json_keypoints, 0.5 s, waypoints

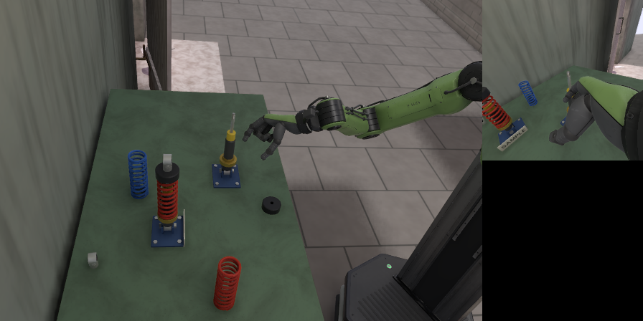R 564 -426 205, 67 4 -74, 7 -100 2, 47, tips 15 5 124, 15 89 125, 6 44 74, -10 41 66. Base. Camera 1123 253 916, -46 -60 -66, -85 52 11
{"arm": {"points": [483.0, -430.7, 293.9, 561.2, -393.1, 204.6, 566.2, -459.6, 205.9], "thumb": [15.0, 4.8, 124.1], "index": [14.8, 89.2, 125.3], "middle": [5.8, 43.8, 73.5], "ring": [-10.0, 40.6, 65.5]}, "base": [0.0, 0.0, 0.000]}

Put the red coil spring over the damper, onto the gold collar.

{"arm": {"points": [614.8, -315.2, 275.0, 671.6, -243.8, 190.2, 705.6, -301.2, 190.9], "thumb": [14.8, 4.6, 124.0], "index": [15.0, 89.5, 125.1], "middle": [5.7, 43.8, 73.7], "ring": [-10.0, 40.5, 65.8]}, "base": [0.2, 0.0, 0.000]}
